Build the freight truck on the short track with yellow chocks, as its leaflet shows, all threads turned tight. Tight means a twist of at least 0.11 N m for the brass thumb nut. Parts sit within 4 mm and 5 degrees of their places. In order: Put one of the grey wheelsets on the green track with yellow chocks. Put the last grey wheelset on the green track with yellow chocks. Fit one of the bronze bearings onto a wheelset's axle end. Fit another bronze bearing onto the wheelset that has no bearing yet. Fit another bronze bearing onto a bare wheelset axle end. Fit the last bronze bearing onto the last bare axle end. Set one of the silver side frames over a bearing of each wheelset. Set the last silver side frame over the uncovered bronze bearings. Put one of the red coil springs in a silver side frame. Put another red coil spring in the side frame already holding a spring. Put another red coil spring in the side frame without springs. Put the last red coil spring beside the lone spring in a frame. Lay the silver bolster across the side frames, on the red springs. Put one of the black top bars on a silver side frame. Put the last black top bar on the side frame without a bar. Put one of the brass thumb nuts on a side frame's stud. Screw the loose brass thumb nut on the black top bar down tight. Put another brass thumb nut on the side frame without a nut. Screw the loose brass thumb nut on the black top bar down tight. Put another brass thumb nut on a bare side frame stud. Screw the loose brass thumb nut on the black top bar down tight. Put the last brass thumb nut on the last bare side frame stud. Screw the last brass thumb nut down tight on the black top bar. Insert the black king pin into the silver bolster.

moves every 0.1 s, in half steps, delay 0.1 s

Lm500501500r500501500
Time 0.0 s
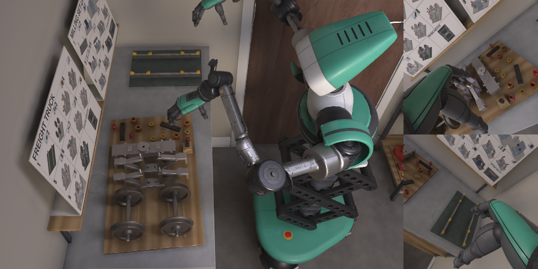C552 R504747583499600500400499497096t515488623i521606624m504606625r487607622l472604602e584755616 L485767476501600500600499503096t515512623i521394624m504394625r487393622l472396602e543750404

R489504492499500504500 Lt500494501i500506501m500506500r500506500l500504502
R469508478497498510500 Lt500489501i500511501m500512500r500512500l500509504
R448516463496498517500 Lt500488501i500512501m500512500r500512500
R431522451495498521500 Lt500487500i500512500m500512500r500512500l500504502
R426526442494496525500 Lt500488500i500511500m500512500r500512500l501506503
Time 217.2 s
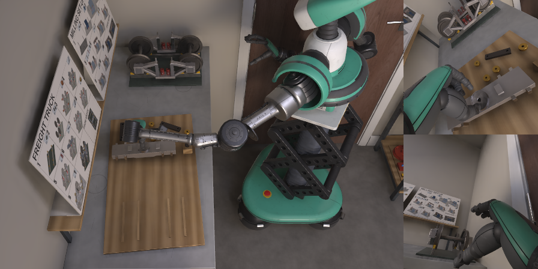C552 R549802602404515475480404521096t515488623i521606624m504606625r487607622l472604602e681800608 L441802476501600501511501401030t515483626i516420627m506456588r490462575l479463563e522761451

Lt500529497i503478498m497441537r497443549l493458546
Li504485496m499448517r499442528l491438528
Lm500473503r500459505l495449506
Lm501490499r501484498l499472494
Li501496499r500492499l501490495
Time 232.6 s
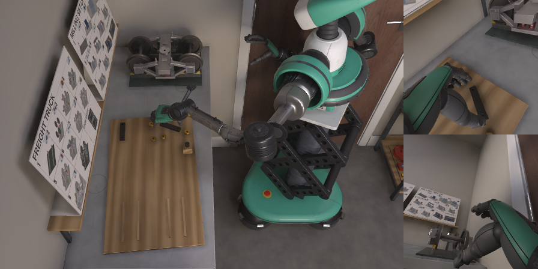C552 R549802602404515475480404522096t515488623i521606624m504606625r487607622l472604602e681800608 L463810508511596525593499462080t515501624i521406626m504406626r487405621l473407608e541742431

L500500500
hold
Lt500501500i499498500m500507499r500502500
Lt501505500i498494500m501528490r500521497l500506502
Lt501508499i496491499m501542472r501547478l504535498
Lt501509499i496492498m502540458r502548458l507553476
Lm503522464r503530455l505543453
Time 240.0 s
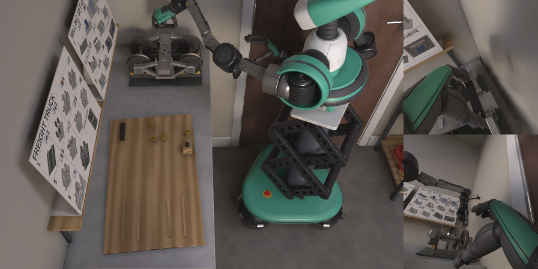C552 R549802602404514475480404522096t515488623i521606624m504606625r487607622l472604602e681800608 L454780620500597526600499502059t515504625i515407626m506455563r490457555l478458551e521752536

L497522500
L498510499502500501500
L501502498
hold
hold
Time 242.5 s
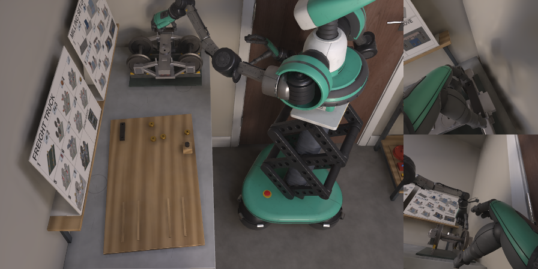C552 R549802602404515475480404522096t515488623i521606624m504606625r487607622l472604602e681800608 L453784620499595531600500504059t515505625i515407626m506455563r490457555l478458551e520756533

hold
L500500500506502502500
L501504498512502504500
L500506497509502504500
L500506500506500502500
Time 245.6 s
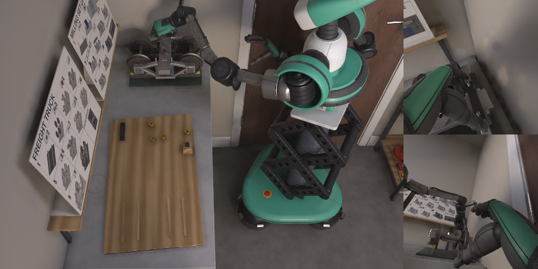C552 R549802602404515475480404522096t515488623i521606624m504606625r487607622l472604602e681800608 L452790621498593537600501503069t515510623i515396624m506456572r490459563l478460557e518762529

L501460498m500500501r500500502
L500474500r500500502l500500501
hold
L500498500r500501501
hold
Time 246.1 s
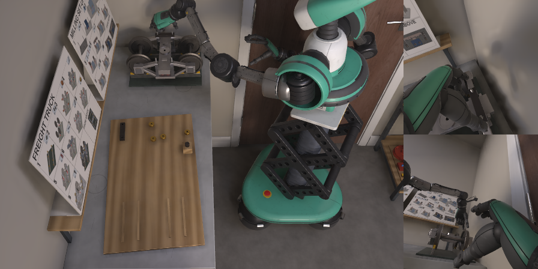C552 R549802602404515475480404522096t515488623i521606624m504606625r487607622l472604602e681800608 L453782621498593537600501503069t515510623i515396624m506456574r490459566l478460559e518759530

Ll501501501
hold
L498500496t499493501i500503501
L493498475497504498500t499488501i500508501
L487498452495506494500t500485501i500512501
L479498426493506490500t500488500i500511500
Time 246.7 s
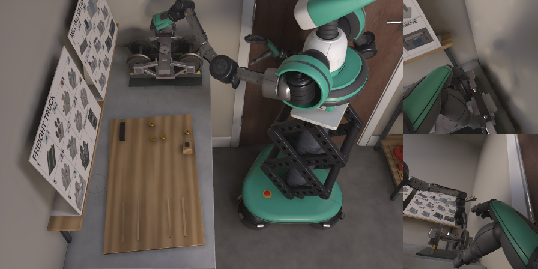C552 R549802602404514475480404522096t515488623i521606624m504606625r487607622l472604602e681800608 L451782615500593535600500501053t515499625i515405626m506456574r490460566l479461560e516761526

L476498409490508490500t500489500i500510500e473504437
L477498401486510492500t500487500i500511500
L481498398483510496500t500487500i500511500
L487500398483512500500t500490500i500510500
L490500397481512506500t500497500i500508500
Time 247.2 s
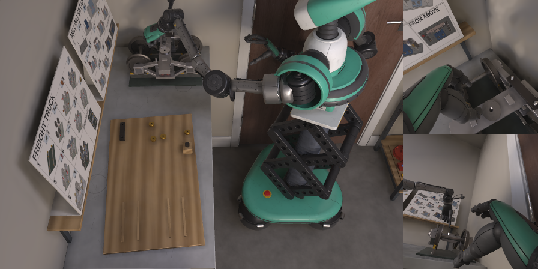C552 R549802602404515475480404522096t515488623i521606624m504606625r487607622l472604602e681800608 L446782588507597523600495492027t515481625i515422626m506456574r490460566l479461560e510763507

L490502397479510509500t500498499i500505499l500500499
L488502399480508511500t500501500i500503500l500499500
L483502400484506508500l500499500e499502421
L478504399488504506500t501496499i501506499m500500499r500500499e503496423
L470506400492500501500t500498500i500503500m500500501r500499500l500501500
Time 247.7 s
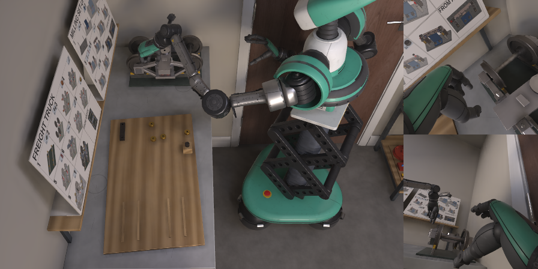C552 R549802602404515475480404521096t515488623i521606624m504606625r487607622l472604602e681800608 L441784560499600507599502486022t515480624i515428625m506456574r490460566l479460559e510765485

L464506401494496501500t500497500i500503500m500500501r500499500l500501500
L461510403497494500500t500493499i500507499m500500499r500500499l500500498
L459514405498494499500t500499500i500501500m499500500r500501500l501500500
L458524407498492499500i500498500m500500501
L459534410498490499500m500500501r500500501l500500501
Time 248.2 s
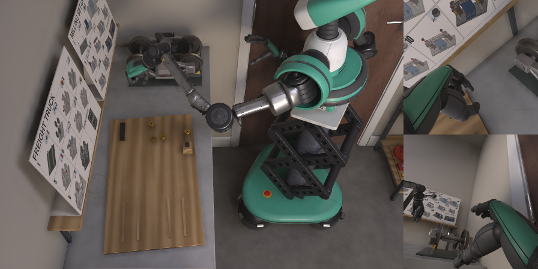C552 R549802602404515475480404521096t515488623i521606624m504606625r487607622l472604602e681800608 L430788533499600504600501491016t515475624i516432625m506457574r490460566l479461559e513765471

L460544415498488499500
L461552421497486500500e511504474
L463560425496486499500e508504481
L465562429498486499500
L468556438498488499500
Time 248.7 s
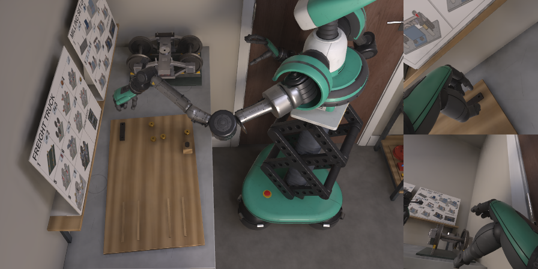C552 R549802602404515475480404522096t515488623i521606624m504606625r487607622l472604602e681800608 L419802512500600502600500503018t515476624i516430625m506456574r490460566l478461559e515767466

L473548449497490500500
L481534465497492500500
L489522477
L495510489499498502500
hold
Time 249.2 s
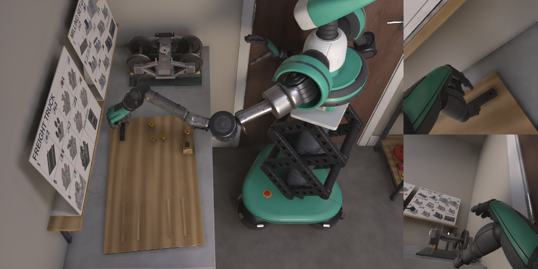C552 R549802602404515475480404521096t515488623i521606624m504606625r487607622l472604602e681800608 L415811503501600501600499509018t515476624i516430625m506456574r490460566l478461559e515768467

L500498500
hold
L500502500
L500516500
L503530500500498500500
L503532500
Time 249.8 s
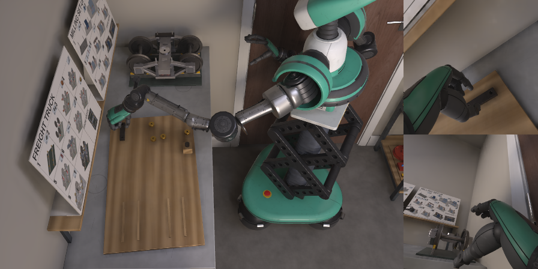C552 R549802602404515475480404521096t515488623i521606624m504606625r487607622l472604602e681800608 L415814502500600501599500510018t515476624i516430625m506456574r490460566l478461559e516770466

L500526500
L500520500
L501514498
L501506498
hold
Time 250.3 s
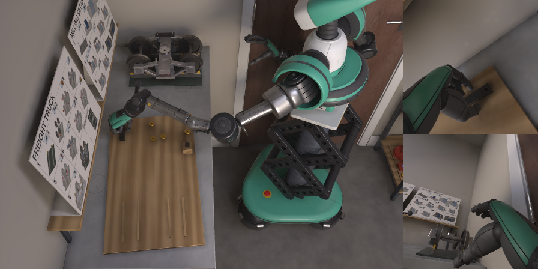C552 R549802602404515475480404521096t515488623i521606624m504606625r487607622l472604602e681800608 L415819502500600501599500510018t515476624i516430625m506456574r490460566l478461559e516771467

Li499500500
hold
Lt500498500i499502500
Lt500496500i500504500
Lt500496500
Lt500496500i500505500
Lt500497500i500505500
Lt500497500i500505500
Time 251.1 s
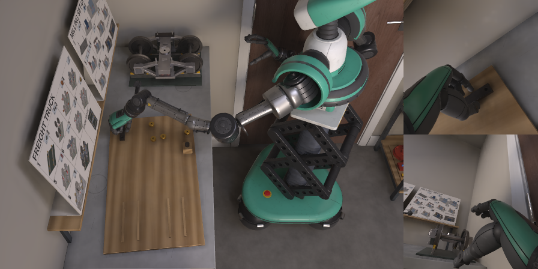C552 R549802602404515475480404521096t515488623i521606624m504606625r487607622l472604602e681800608 L415819502500600501599500510011t515471624i515434626m506457574r490460566l478461559e516771467

Lt500497500i501506500
Lt500501500i501506500
Li501506500
L500502500t500497499i500504498
Lt500490498i501509497m500500498r500500498l501500498
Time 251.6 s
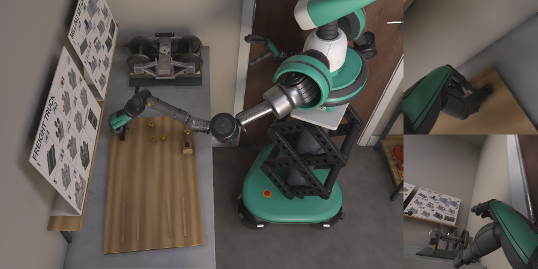C552 R549802602404515475480404521096t515488623i521606624m504606625r487607622l472604602e681800608 L415819502500600501599500510008t515471624i515439625m506457574r490460566l478461559e516771467

Lt501485496i502513495m500500497r500500497
Lt501485496m500500497r500500497l501500497
Li502514495m500500497r500500497
Lm500500497r500500497l501500497
Lm500500497r500500497
Lm500500497r500500497l500500498
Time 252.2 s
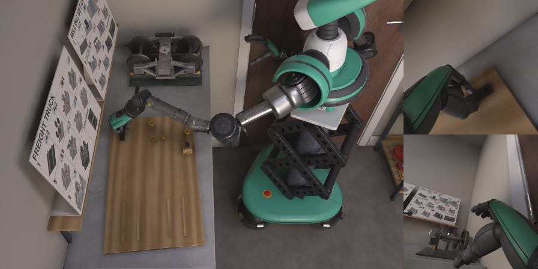C552 R549802602404515475480404521096t515488623i521606624m504606625r487607622l472604602e681800608 L415819502500600501599500510007t515470624i516440625m506456569r490460561l479461555e516771467

Li502513496m500500497r500500497l500500498
hold
Lm500500497r500499498l500499498
hold
hold
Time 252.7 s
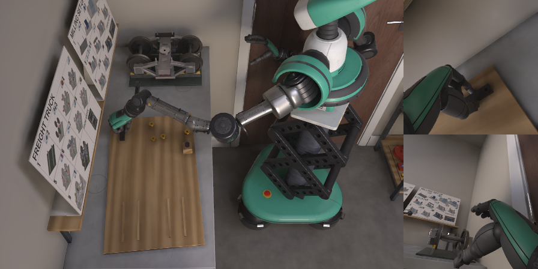C552 R549802602404515475480404521096t515488623i521606624m504606625r487607622l472604602e681800608 L415819502500600501599500510007t515470624i516440625m506456565r491459557l479460552e516771467

L500498500m500499498r499499499l500499499
L500480503
L503462507500504500500
L511456520500514500500r500498499l500499500
L521460537500524500500
L527466548500530500500
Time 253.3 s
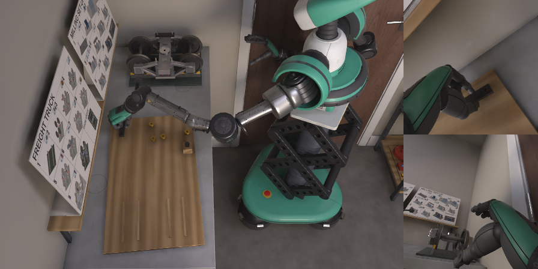C552 R549802602404515475480404521096t515488623i521606624m504606625r487607622l472604602e681800608 L416813504500600500600500506007t515470624i516440625m506455563r490458556l478459551e516770466

L528470554501534498500
L528472557501536498500e499490494
L530470558500536500500
L530470558500536500500
L530470558503536500500
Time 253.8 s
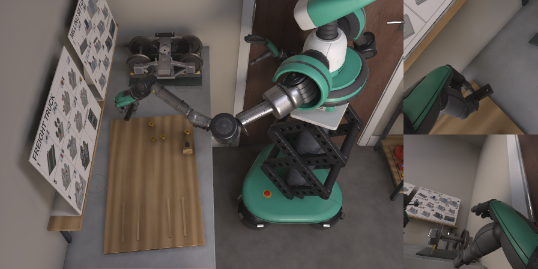C552 R549802602404515475480404521096t515488623i521606624m504606625r487607622l472604602e681800608 L424804520500600500596500471007t515470624i516440625m506455563r490457556l478458551e516768464

L530472558503536500500
L530472558500536500500
L530470558500536500500
L530470558501536498500
L531472556501536498500
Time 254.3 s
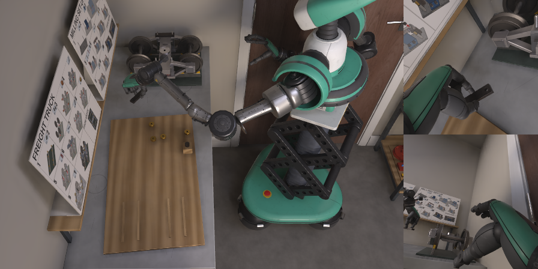C552 R549802602404515475480404521096t515488623i521606624m504606625r487607622l472604602e681800608 L432797535500600500582500443007t515470624i516440625m506455563r490457556l478458551e514768467

L531470556500536500500
L531470556502536501500
L530472558502536501500
L530472555500536500500
L531472556501536498500
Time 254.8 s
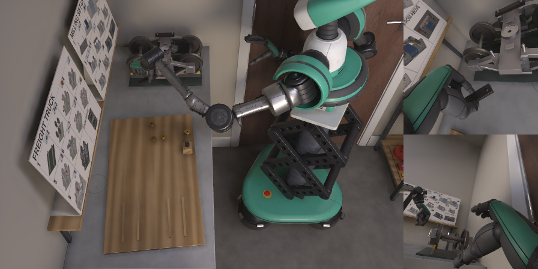C552 R549802602404515475480404521096t515488623i521606624m504606625r487607622l472604602e681800608 L440790551500600501558501418007t515470624i516440625m506455563r490457556l478458551e512767475

L530472558501536498500
L530470558500536500500
L531470556500534500500
L530472555500534500500
L527474551500532500500
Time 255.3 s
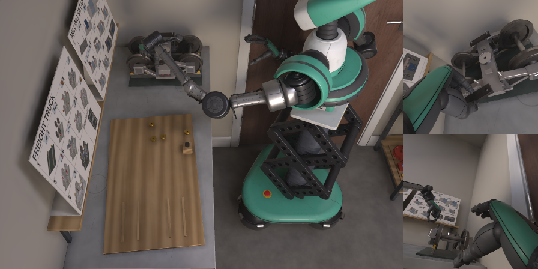C552 R549802602404515475480404522096t515488623i521606624m504606625r487607622l472604602e681800608 L449782566501600501527501404007t515469624i516440625m506455563r490457556l478458551e509763488

L525480545500528500500
L519498533500522500500
L511514523500514500500
L505524511500506500500e502502501
L502524504e502506494
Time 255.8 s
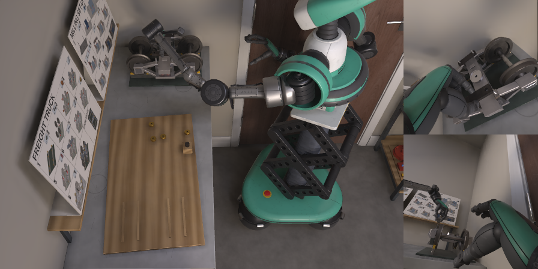C552 R549802602404515475480404522096t515488623i521606624m504606625r487607622l472604602e681800608 L455780577501600500504500400007t515469624i516440625m506455563r490457556l478458551e508760498

L501514498
hold
hold
hold
L500500500
L500504500502502497500
